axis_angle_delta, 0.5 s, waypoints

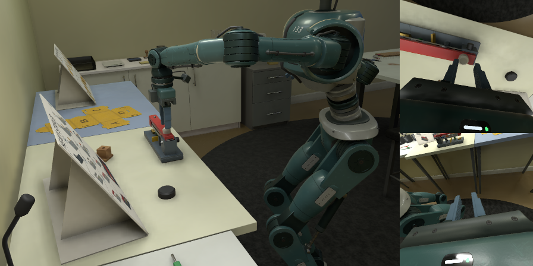R 80 -400 125, 68 57 -47, 64 -77 0, 25. L 544 231 123, 0 1 -100, -46 89 1, 36. Base. Camera 295 1312 524, 12 -92 -37, -99 -11 -4

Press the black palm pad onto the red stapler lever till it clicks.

right position: 0.0 0.0 0.0
left position: -3.0 17.7 0.4; rotation: -0.03 0.00 1.00 11.3; gripper: 6.3
base: 0.0 0.0 0.0
